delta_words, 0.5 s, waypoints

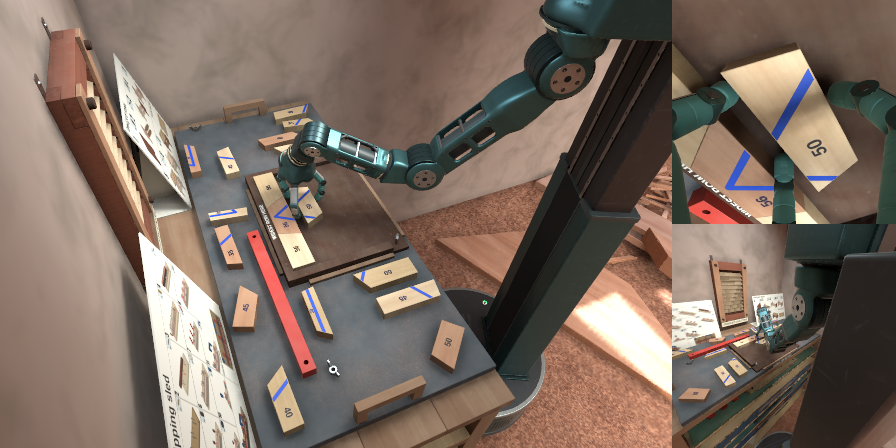R -91 815 870, 3 100 0, 79 -3 -61, 78, tips 0 -48 152, 41 23 153, -41 23 152. Base. Camera 872, 0 72 69, 100 -1 0

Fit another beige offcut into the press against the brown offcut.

R up 18 open 1t500500500i501501500m499500500 B500500500
